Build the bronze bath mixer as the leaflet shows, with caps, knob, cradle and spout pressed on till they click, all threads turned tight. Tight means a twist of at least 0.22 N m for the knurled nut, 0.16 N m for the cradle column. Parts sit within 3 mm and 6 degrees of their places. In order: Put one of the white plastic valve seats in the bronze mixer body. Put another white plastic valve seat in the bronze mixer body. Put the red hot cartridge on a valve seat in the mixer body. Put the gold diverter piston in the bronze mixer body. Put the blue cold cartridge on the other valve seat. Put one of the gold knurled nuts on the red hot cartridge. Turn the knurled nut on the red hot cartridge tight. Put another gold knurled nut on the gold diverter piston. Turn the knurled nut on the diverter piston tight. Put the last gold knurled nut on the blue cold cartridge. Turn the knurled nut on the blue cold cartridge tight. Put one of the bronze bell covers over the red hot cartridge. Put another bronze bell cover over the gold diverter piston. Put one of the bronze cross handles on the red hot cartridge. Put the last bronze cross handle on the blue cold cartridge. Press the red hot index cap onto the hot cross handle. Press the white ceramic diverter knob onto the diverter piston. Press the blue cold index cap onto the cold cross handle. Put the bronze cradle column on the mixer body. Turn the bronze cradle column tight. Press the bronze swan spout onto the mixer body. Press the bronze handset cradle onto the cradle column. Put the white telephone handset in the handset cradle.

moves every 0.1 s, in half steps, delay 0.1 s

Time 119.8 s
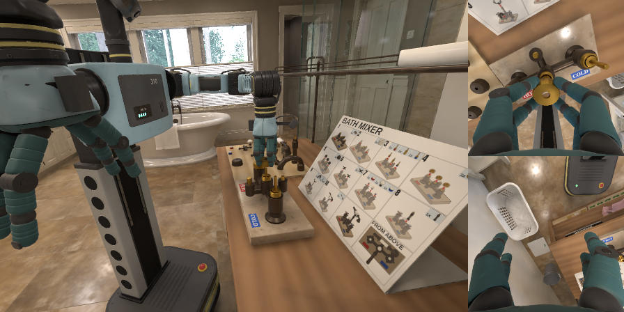C521 R453529304500600500530500596112t519434631i519566631m481566631r481434631e384507304 L521562398500600499469499405019t519518630i519483630m481482630r481518631e505508474

L498504501
L498512501
L498518501500496500500
L499522502500492500500
L499528502500486500500
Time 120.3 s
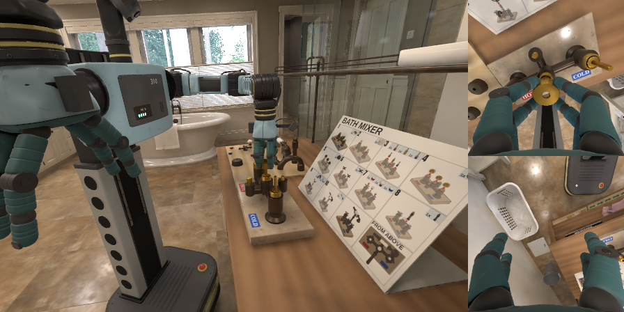C521 R453529304500600500530500596112t519434631i519566631m481566631r481434631e384507304 L521565398500600499470500405019t519518630i519483630m481482630r481518631e505509474

L499536502498482499500
L497542503498480499500
L497542503500480500500
L499528504500486500500
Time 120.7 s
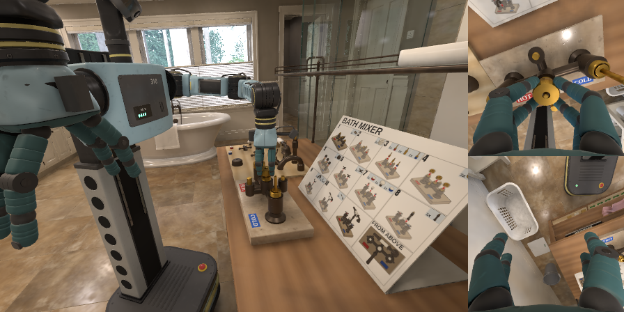C521 R453529304500600500530500596112t519434631i519566631m481566631r481434631e384507304 L521572398500600499481499402019t519518630i519483630m481482630r481518631e504513474

L499514502500492500500
Li501517493m501513495r501481492
hold
hold
L499500504500550500500
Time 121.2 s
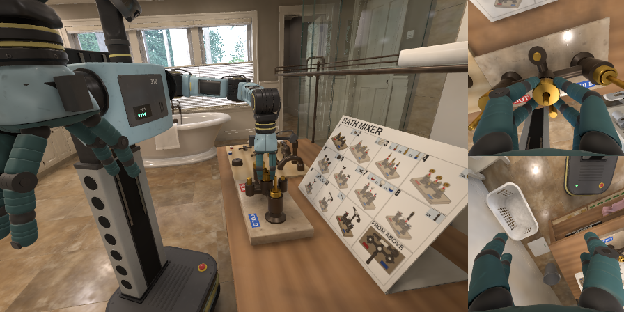C521 R453529304500600500530500596112t519434631i519566631m481566631r481434631e384507304 L521573398500600499485499401019t519518630i519483630m481482630r481518630e504514473

L499500504500598500500e501494498
L499500502500636500500
L499500502500646500500
L499502502500648500500e500496494
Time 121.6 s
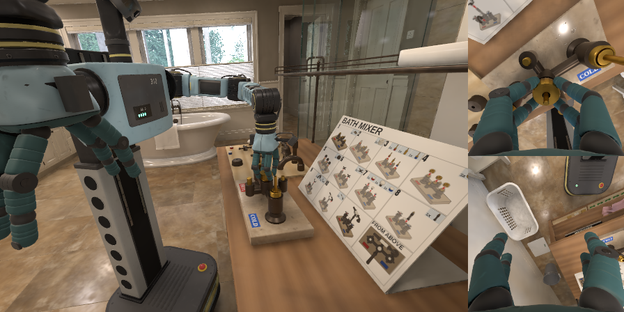C521 R453529304500600500530500596112t519434631i519566631m481566631r481434631e384507304 L521573398500600499435499424019t519518630i519483630m481482630r481518631e504513473

L499502502500648500500
L499500502500648500500
L499500502500648500500i501517493m501512496r501482492e500496494
L499500502500648500500
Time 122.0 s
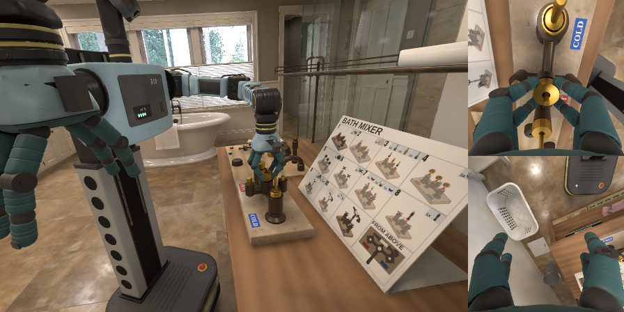C521 R453529304500600500530500596112t519434631i519566631m481566631r481434631e384507304 L521573398499600500400499502019t519518630i519483630m481482630r481518631e504512473

L499500502500648500500e500494494
L498502501500648500500
L497500503500648500500e501492498
L497500503500648500500
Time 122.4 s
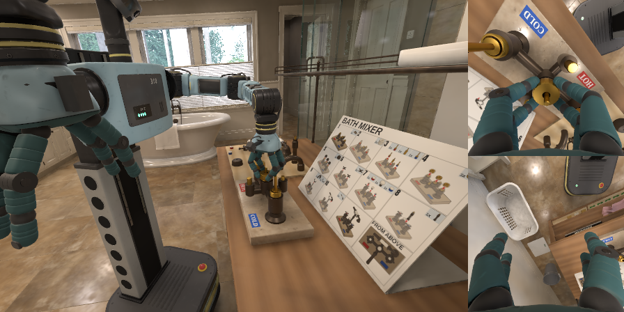C521 R453529304500600500530500596112t519434631i519566631m481566631r481434631e384507304 L521573398500600501438499579019t519518630i519483630m481482630r481518630e504512472

L499500504500648500500
L499500502500648500500e500498494
L497500503500648500500
L497502503500648500500
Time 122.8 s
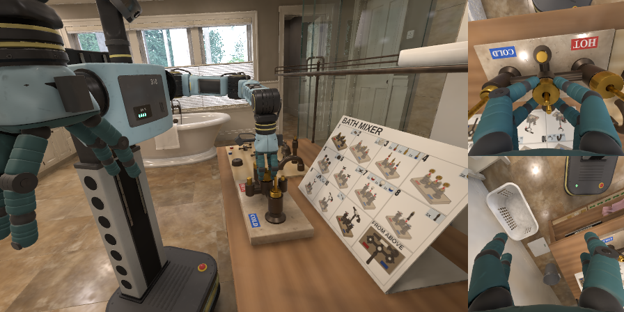C521 R453529304500600500530500596112t519434631i519566631m481566631r481434631e384506304 L521573398500600501522499598019t519518630i519483630m481482630r481518630e504511472

L499502504500648500500e501494498
L499500504501648498500
L499500504501648498500
L499500504501648498500
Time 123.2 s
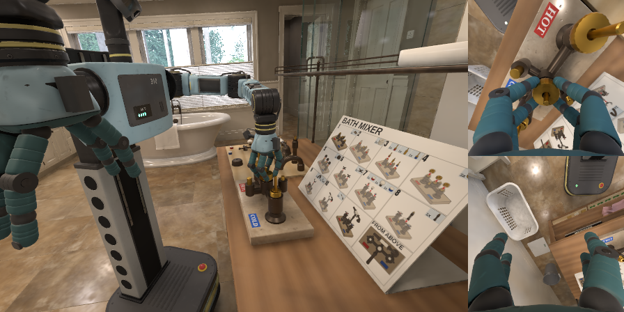C521 R453529304500600500530500596112t519434631i519566631m481566631r481434631e384507304 L521574398501600500589499545019t519518630i519483630m481482630r481518630e505510473

L499502504500648500500e501496498
L499502504500648500500
L499500504500648500500
L499500504500648500500
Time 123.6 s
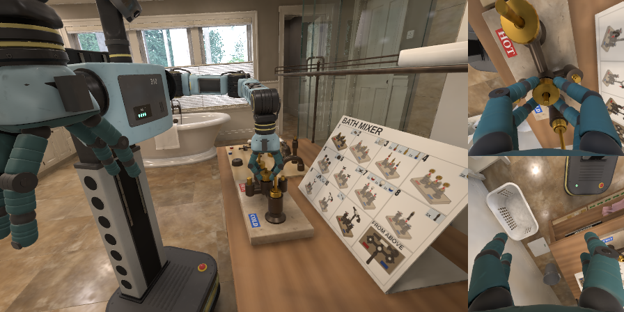C521 R453529304500600500530500596112t519434631i519566631m481566631r481434631e384507304 L521574398501600500591499459019t519518630i519483630m481482630r481518630e505510473

L499500504500640500500e500496500
L499500504500600500500
hold
hold
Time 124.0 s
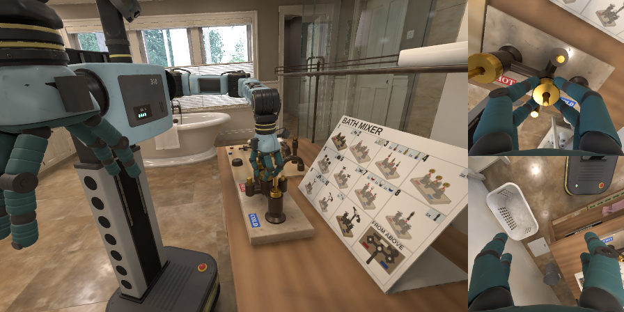C521 R453529304500600500530500596112t519434631i519566631m481566631r481434631e384507304 L521574398500600500540500408019t519518630i519483630m481482630r481518630e505509473

hold
hold
L499502504498500499500t500494498i501513495m501509497r501486495
Lt500498499i500504498m500503499r500495498
Lt500501500i500499500m500499500r500501500
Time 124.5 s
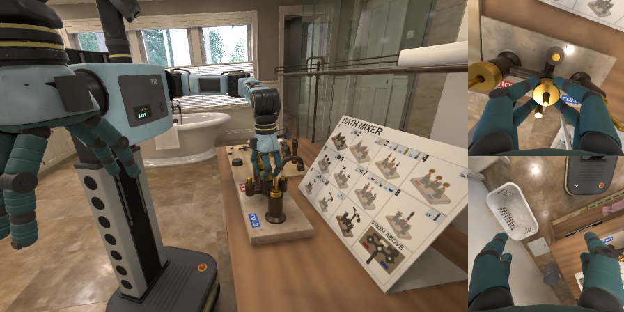C521 R453529304500600500530500596112t519434631i519566631m481566631r481434631e384507304 L521574398500600499537499407019t519518630i519483630m481482630r481518630e505509473

Lt500503500i500497500m500497500r500503500
L499500502t500505500i500495500m500495500r500504500
hold
Lm500496500r500503500
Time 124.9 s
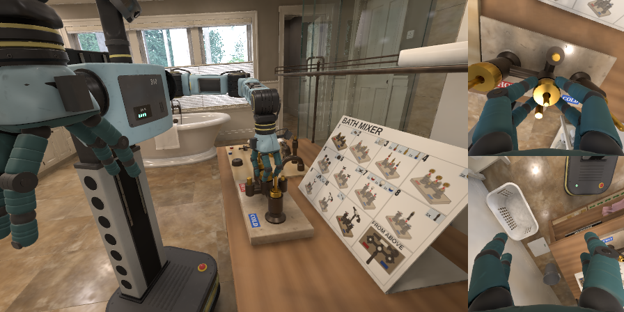C521 R453529304500600500530500596112t519434631i519566631m481566631r481434631e384507304 L521574398500600499537499407027t519522630i519479630m481479630r481522631e505509473

Li500498500m500498500
L498498501500492500500t500501500i500497500m500498500r500502500
L498498501500450500500t500501501i500497501m500498501
L498500501500404500500t500502501
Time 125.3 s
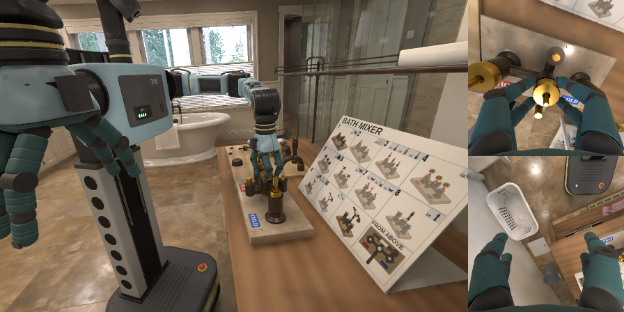C521 R453529304500600500529500596112t519434631i519566631m481566631r481434631e384507304 L521574398500600499544499410033t519525630i519476630m481475630r481525631e505509473

L498500501500368500500r500501501
L498500501500356500500e499498496
L498498501500352500500
L499498502500352500500
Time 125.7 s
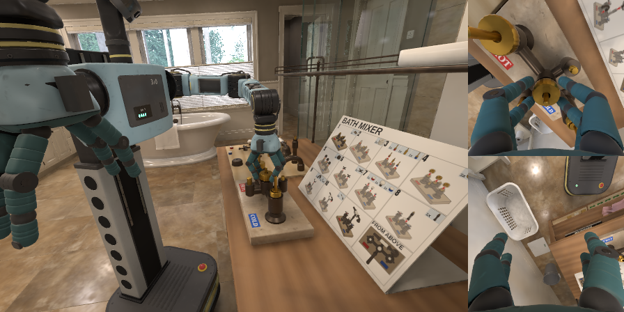C521 R453529304500600500530500596112t519434631i519566631m481566631r481434631e384507304 L520574398501600500595499470035t519526631i519474631m481474631r481526631e505510473

L499498502502352501500
L499498502502352501500e498502493
L499498502500352500500
L499498502501352498500
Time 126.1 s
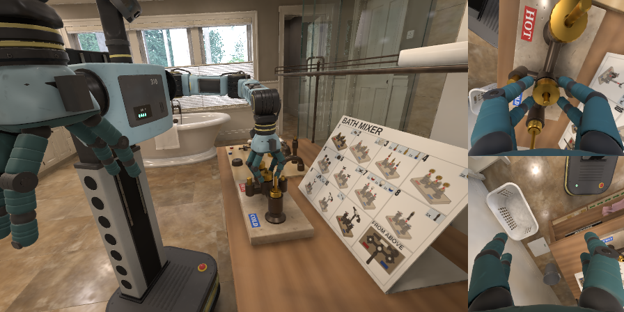C521 R453529304500600500530500596112t519434631i519566631m481566631r481434631e384507304 L521574398500600501583499555035t519526631i519474631m481474631r481526631e504510472

L499498502500352500500e499504496
L499498502500354500500
L499498504500354500500
L497500503501352498500e499502496
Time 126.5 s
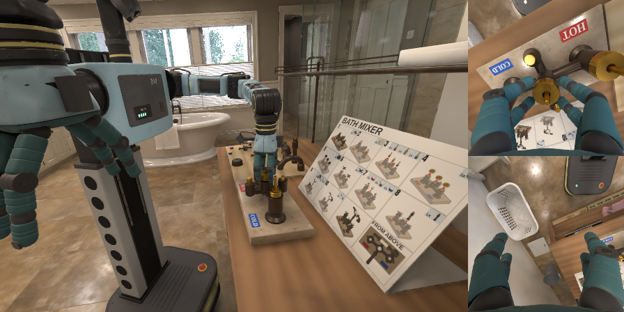C521 R453529304500600500530500596112t519434631i519566631m481566631r481434631e384507304 L521574398500600502511498599035t519526631i519474631m481474631r481526631e504511472

L499500504501352498500
L499498502501352498500
L499498502498352499500e501506498
L499498502498352499500
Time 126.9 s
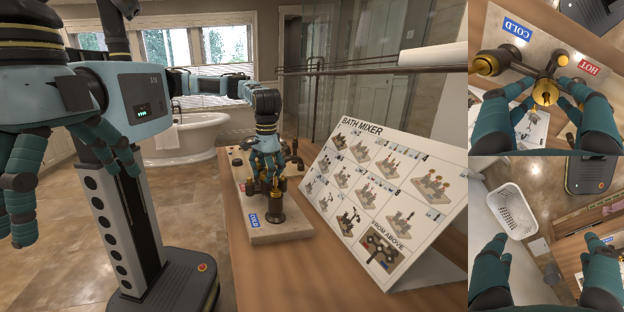C521 R453529304500600500529500596112t519434631i519566631m481566631r481434631e384506304 L521573398499600502430498571035t519526631i519474631m481474631r481526631e504512472

L499498504501352498500e501498504
L499498504501352498500
L499498504501352498500
L498498501501352498500
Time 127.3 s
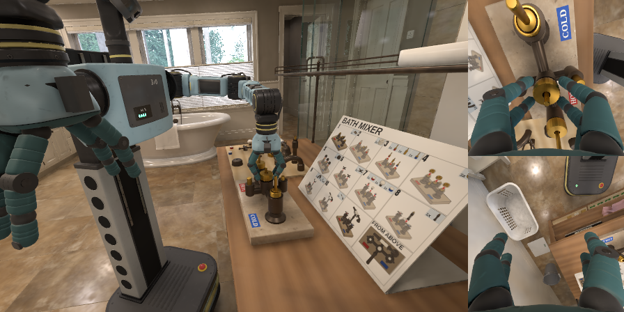C521 R453529304500600500530500596112t519434631i519566631m481566631r481434631e384507304 L521573398499600501400499490035t519526631i519474631m481474631r481526631e504512472

L497500503500354500500e499502502
L498498501501354498500
L498498501501352498500
L498498501501360498500
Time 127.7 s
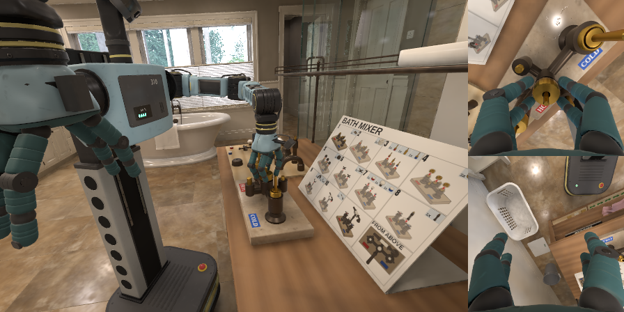C521 R453529304500600500530500596112t519434631i519566631m481566631r481434631e384507304 L521573398499600500444500417035t519526631i519474631m481474631r481526631e504513473

L497498503499400498500
L499500504t500495500i500505500m500505500r500494500
L499500504500484500500
Lt500495500i500505500m500505500r500494500
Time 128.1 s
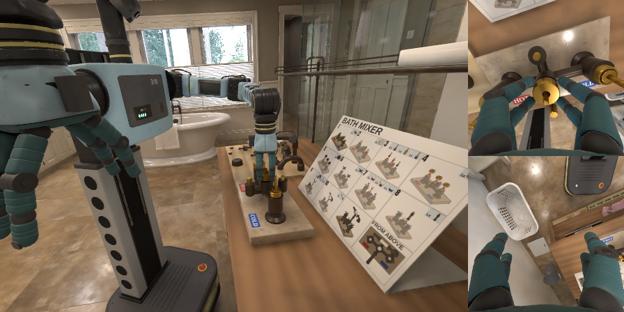C521 R453529304500600500530500596112t519434631i519566631m481566631r481434631e384507304 L521573398500600500485500401029t519523631i519477631m481477631r481522632e504514473

Lt500495500i500505500m500505500r500495500
Lt500499500i500501500m500501500r500498500
Lt500496499i500507498m500507498r500492497
Lt500492497i500514495m500514495r500485494
Lt500489496i500518493m500518493r500481492
L499498502500508500500t500491497i500513495m500513495r500485494
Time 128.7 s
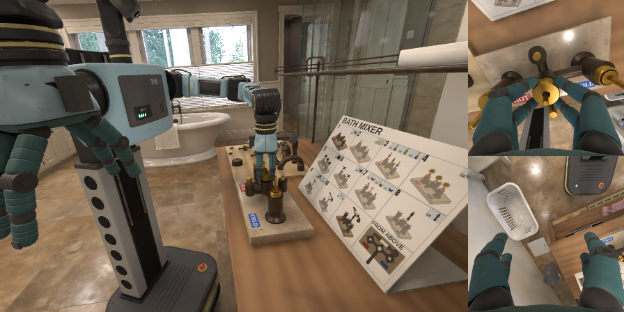C521 R453529304500600500530500596112t519434631i519566631m481566631r481434631e384507304 L521574398500600500485500401021t519519630i519482630m481482630r481518631e504514473

L499498502500550500500t499494498i500510497m500509497r500488496e500490500
L499498502500596500500
L499498502498632499500
L499498502498644499500t500493498i500512496m500511496r500486495
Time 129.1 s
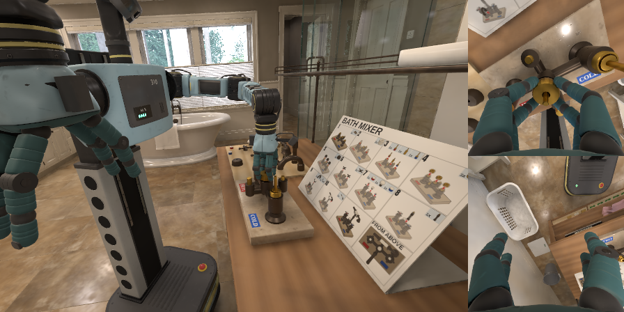C521 R453529304500600500530500596112t519434631i519566631m481566631r481434631e384507304 L521574398500600501443500418021t519518630i519481630m481482630r481518631e504513473

L499498502498648499500t500492497i500514495m500513495r500485494e500494500
L499498502500648500500t500491497i500516494m500515494r500483493
L499498502500648500500
L498498501500648500500
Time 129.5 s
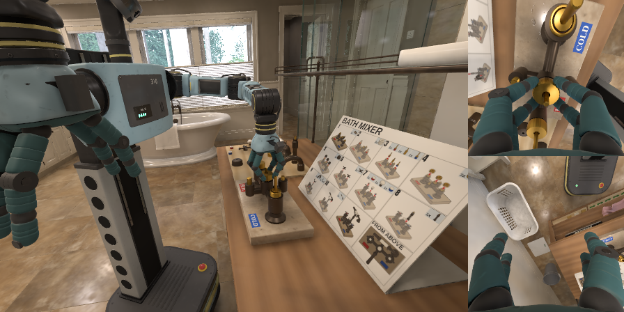C521 R453529304500600500529500596112t519434631i519566631m481566631r481434631e384507304 L521574398500600500400500491020t519518630i519482630m481483630r481518631e504512473

L498498501500648500500i500515494e500490500
L498498501500648500500
L497498503500648500500
L497498503500648500500
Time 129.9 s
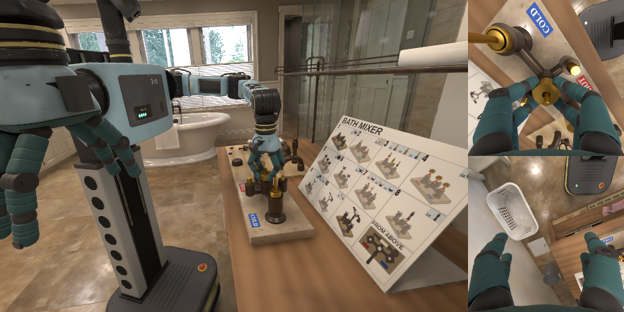C521 R453529304500600500529500596112t519434631i519566631m481566631r481434631e384507304 L521574398500600500430500572020t519518630i519482630m481483630r481518631e504511473

L497498503500648500500
L497498503500648500500e501494498
L497498503500648500500
L497498503500648500500
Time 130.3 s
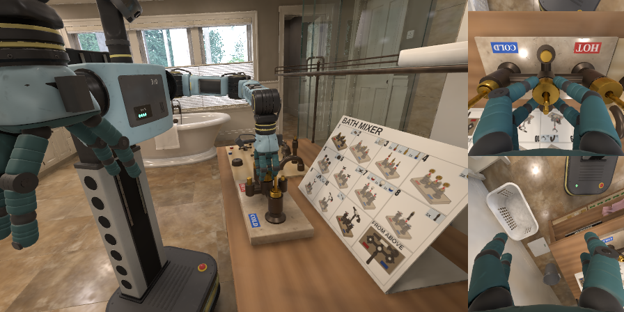C521 R453529304500600500530500596112t519434631i519566631m481566631r481434631e384507304 L521574398500600500511500599020t519518630i519482630m481483630r481518630e505511473

L497496503500648500500
L497498503500648500500e500494492
L499498504500648500500
L499498504500648500500
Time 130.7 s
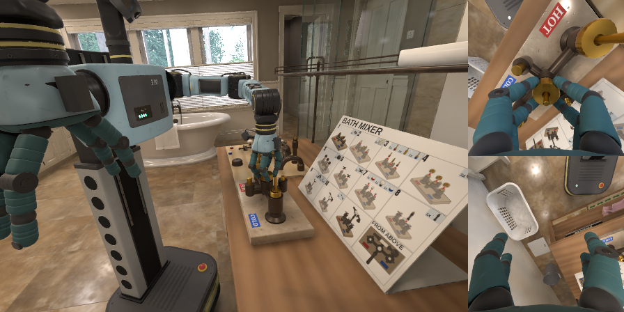C521 R453529304500600500530500596112t519434631i519566631m481566631r481434631e384507304 L521574398500600500584501554020t519518630i519482630m481483630r481518630e505510473

L499498504501648498500
L499498504501648498500e500498494
L499498504501650498500
L499498504500648500500
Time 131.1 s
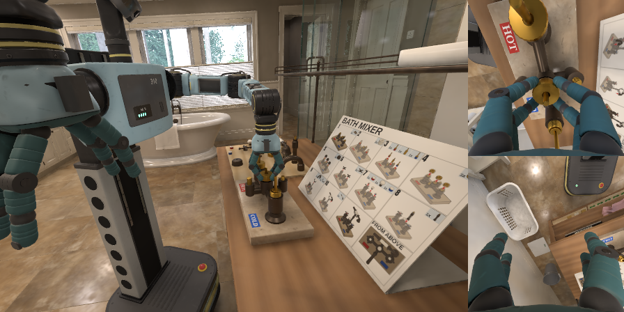C521 R453529304500600500530500596112t519434631i519566631m481566631r481434631e384506304 L521574398500600500595500469020t519518630i519482630m481483630r481518630e505510473

L499498504500648500500e500492500
L499498504500640500500
L499496504500600500500
L499496504500552500500
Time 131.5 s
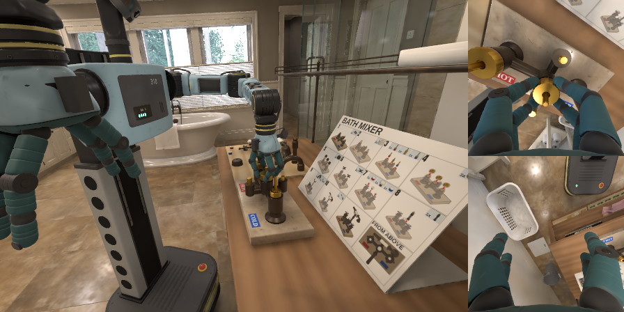C521 R453529304500600500530500596112t519434631i519566631m481566631r481434631e384507304 L521574398500600500543500410020t519518630i519482630m481483630r481518631e505509473

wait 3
Lt499494498i500512496m500511497r500488496
Lt500498499i500504499m500504499r500496499
Lt500501500i500499500m500499500r500501500
L499498502t500503500i500497500m500497500r500503500
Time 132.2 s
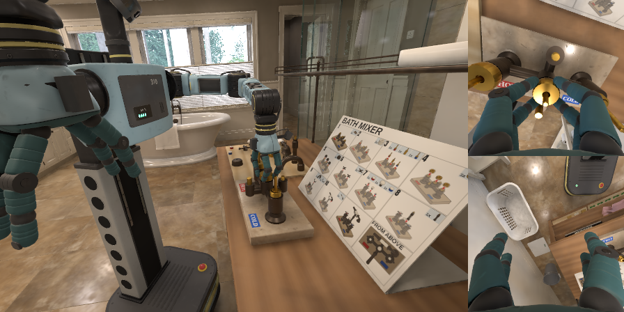C521 R453529304500600500530500596112t519434631i519566631m481566631r481434631e384507304 L520574398500600500536500407022t519519630i519481631m481482631r481519631e505509473

L499498502t500505500i500495500m500495500r500505500
Lt500506500i500493500m500493500r500506500
Lt499505501m500493500r500506500
Li500497500m500496500r500503500
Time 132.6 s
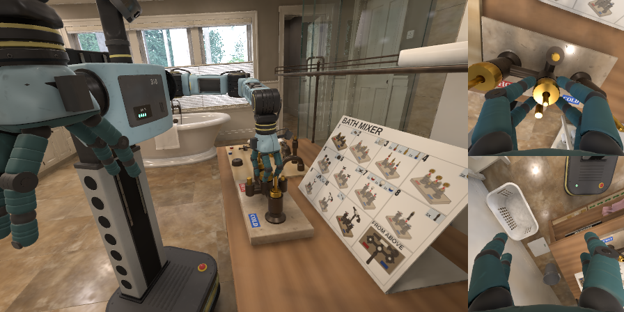C521 R453529304500600500530500596112t519434631i519566631m481566631r481434631e384507304 L521574398500600500536500407034t519525630i519475631m481475631r481525631e505509472

L498500501500492500500
L498500501500452500500
L497498503500404500500
L499498504498368499500e501502498
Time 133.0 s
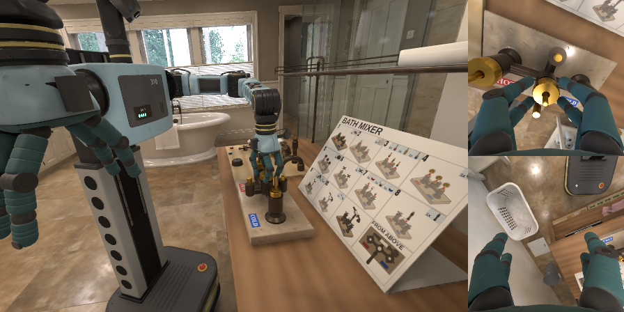C521 R453529304500600500530500596112t519434631i519566631m481566631r481434631e384507304 L521574398500600500557501418036t518526631i519474631m481474631r481526631e505510472

L499498504500356500500
L499500502500352500500
L499500502500352500500e500504494
L499498502500352500500
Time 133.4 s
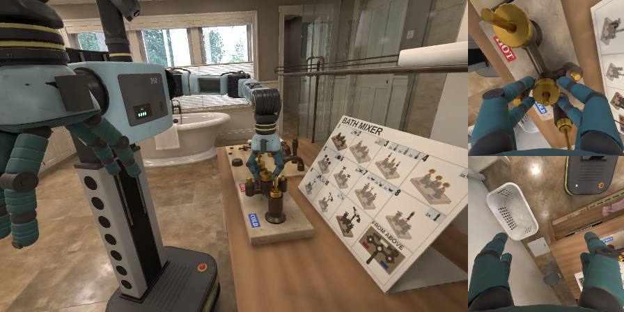C521 R453529304500600500529500596112t519434631i519566631m481566631r481434631e384506304 L521574398500600500600500491036t518526631i519474631m481474631r481526631e504510473

L498498501500352500500e500496500
L497498503500352500500
L499500502500352500500
L499498502500352500500
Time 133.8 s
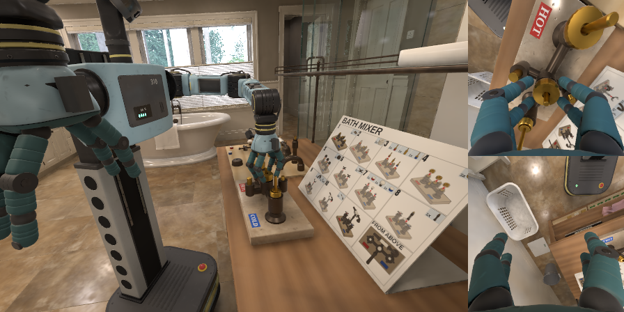C521 R453529304500600500530500596112t519434631i519566631m481566631r481434631e384507304 L521574398500600500570500572036t518526631i519474631m481474631r481526631e505510473

L499500502500352500500e499504496
L497498503500352500500
L499498504500352500500
L499498504500352500500e500500500
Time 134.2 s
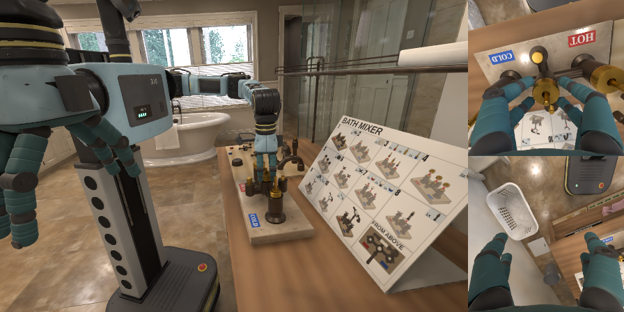C521 R453529304500600500530500596112t519434631i519566631m481566631r481434631e384507304 L520574398500600500489500599036t518526631i519474631m481474631r481526631e504511473

L499500502500352500500
L499500502500352500500
L498498501500352500500
L498498501500352500500e499502498
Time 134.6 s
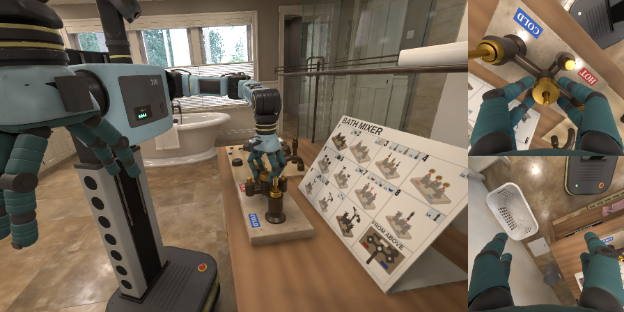C521 R453529304500600500530500596112t519434631i519566631m481566631r481434631e384507304 L521574398500600500416499554036t518526631i519474631m481474631r481526631e504512473

L497498503501352498500
L499500502501352498500
L499500504501352498500e499502502
L499500502498352499500
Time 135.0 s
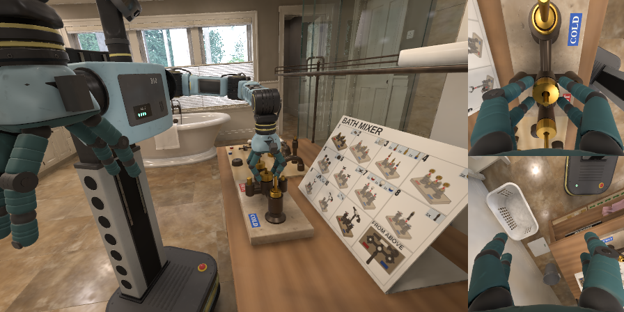C521 R453529304500600500529500596112t519434631i519566631m481566631r481434631e384506304 L521574398500600501405500469036t518526631i519474631m481474631r481526631e504512473

L499498502498352499500
L498498501500352500500
L497498503500360500500e499506496
L498500501500400500500
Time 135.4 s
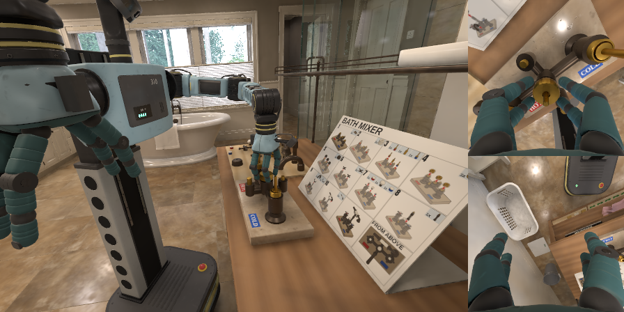C521 R453529304500600500530500596112t519434631i519566631m481566631r481434631e384507304 L521574398500600500463500407036t518526631i519474631m481474631r481526631e504513473

Lt500495500i500504500m500504500r500495500
hold
Lt500495500i500504500m500504500r500495500
L499498504t500495500i500504500m500504500r500495500
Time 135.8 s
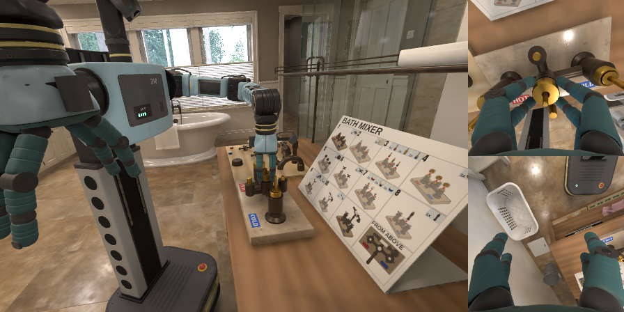C521 R453529304500600500530500596112t519434631i519566631m481566631r481434631e384507304 L521574398500600500485500401028t518522631i519477631m481477631r481522631e504514473

Lt500495500i500504500m500504500r500495500
Lt500499500i500504500m500504500
Lt500498499i500501500m500501500r500499499
Lt500494498i500507498m500506498r500492497
Lt500489496i500513496m500512496r500486495
Lt500490497i500512496
L499498504500508500500t500490497i500513496m500512496r500486495
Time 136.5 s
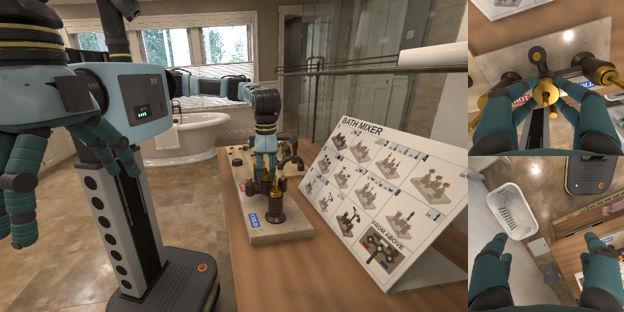C521 R453529304500600500530500596112t519434631i519566631m481566631r481434631e384507304 L521574398500600500485500401021t519518631i519481631m481481630r481518631e504513473

L499498504500548500500t500490496i500514494m500514495r500484494
L499498504500596500500t500489496i500516494m500515494r500483493
L499498504500632500500e501490498
L499498504500646500500
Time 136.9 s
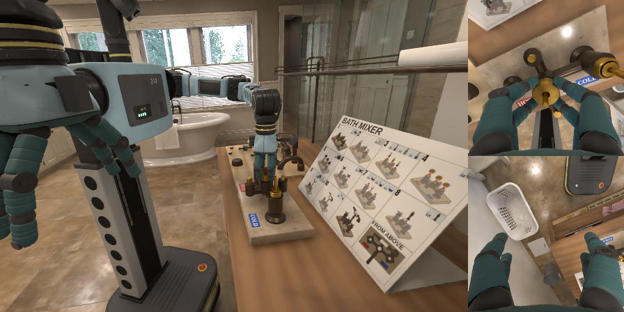C521 R453529304500600500530500596112t519434631i519566631m481566631r481434631e384507304 L521574398500600500453500412019t519517630i519482630m481482630r481518631e504513473

L499498502498648499500
L499498502498648499500
L499498502498648499500e501494498
L499498504500648500500
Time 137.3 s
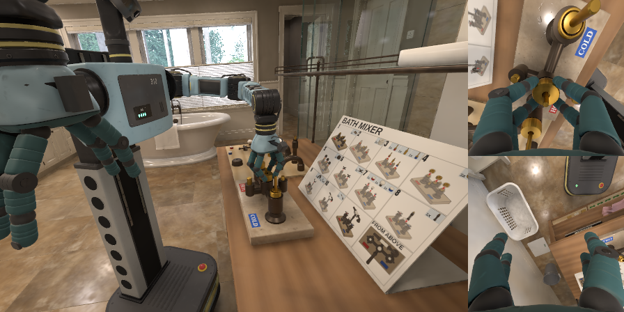C521 R453529304500600500530500596112t519434631i519566631m481566631r481434631e384507304 L521574398500600500402500480019t519517630i519482630m481482630r481518630e504512473

L499498502500648500500
L499498502500648500500
L499498504500648500500e500492500
L499498504500648500500
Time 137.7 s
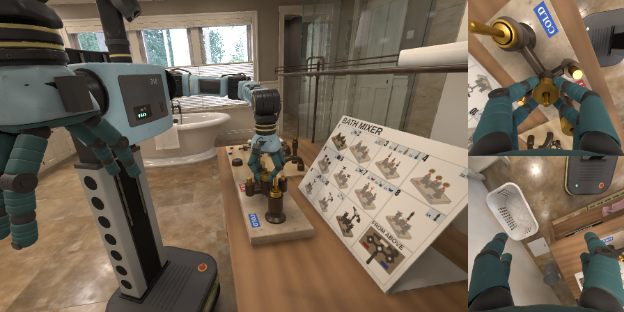C521 R453529304500600500530500596112t519434631i519566631m481566631r481434631e384507304 L521574398500600500422500563019t519517630i519482630m481482630r481518630e504512473

L499498502500648500500
L498498501500648500500
L498498501500648500500e500496494
L498498501500648500500
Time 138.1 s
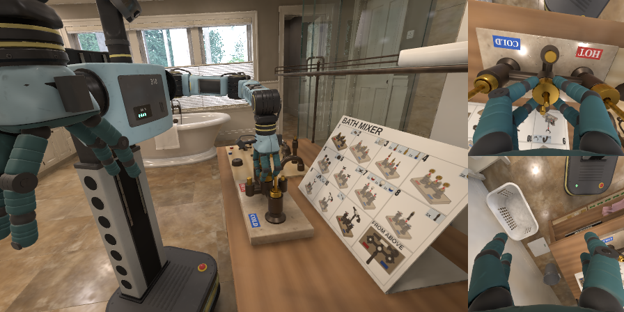C521 R453529304500600500530500596112t519434631i519566631m481566631r481434631e384507304 L521574398500600500500500600019t519517630i519482630m481482630r481518630e504511473

L498498501500648500500
L497498503500648500500e500492500
L497498503500650500500
L497498503500650500500
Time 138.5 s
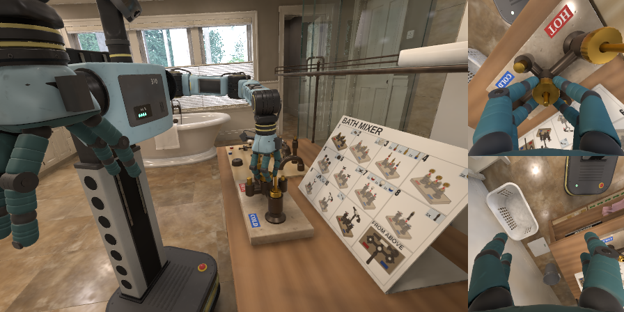C521 R453529304500600500529500596112t519434631i519566631m481566631r481434631e384507304 L521574398500600500577500564019t519517630i519482630m481482630r481518630e505510473

L499498504500648500500i501516494m501515495r501483494
L499498504500648500500e499500496
L497498503500648500500
L497498503500648500500
